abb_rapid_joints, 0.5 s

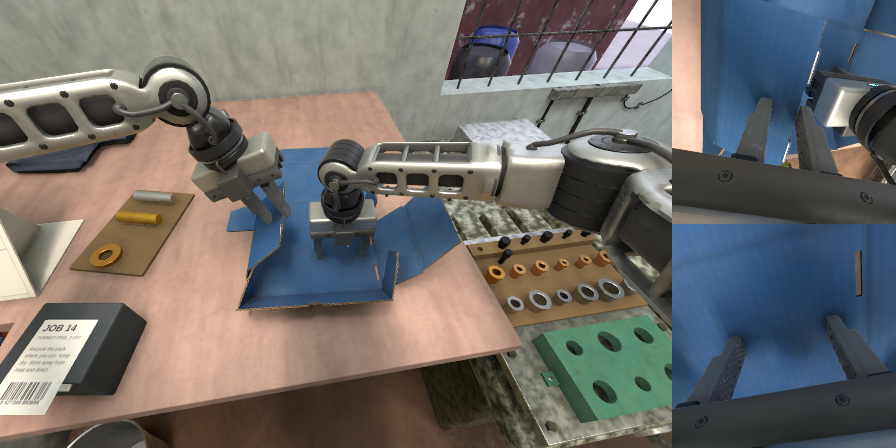R joints 77 13 -97 83 -102 78 -112, 444 -11 15, 1 0 -100, 7 -100 0, 75. L joints 87 45 -89 107 -83 70 -115, 430 98 142, 2 -36 -93, 7 -93 36, 24. Torso joints 448. Base. Head 0 49. Camera 116 -1 468, 66 0 -75, 0 -100 0
T_ROB_R: MoveAbsJ [77.1,13.4,-97.1,83.3,-102.2,78.4,-111.9], vmax, fine, tool0;
T_ROB_R: g_MoveTo 75.0;
T_ROB_L: MoveAbsJ [87.2,45.0,-89.3,107.2,-83.3,70.2,-115.3], vmax, fine, tool0;
T_ROB_L: g_MoveTo 23.8;
Set_torso [447.6];
Set_base [0.0,0.0,0.0];
Set_head [0.0,48.7];

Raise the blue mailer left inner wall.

T_ROB_R: MoveAbsJ [75.7,13.4,-97.9,82.5,-102.7,77.2,-112.3], vmax, fine, tool0;
T_ROB_R: g_MoveTo 75.5;
T_ROB_L: MoveAbsJ [91.3,53.0,-87.2,108.1,-79.6,80.0,-121.2], vmax, fine, tool0;
T_ROB_L: g_MoveTo 42.9;
Set_torso [446.6];
Set_base [0.0,-0.1,0.0];
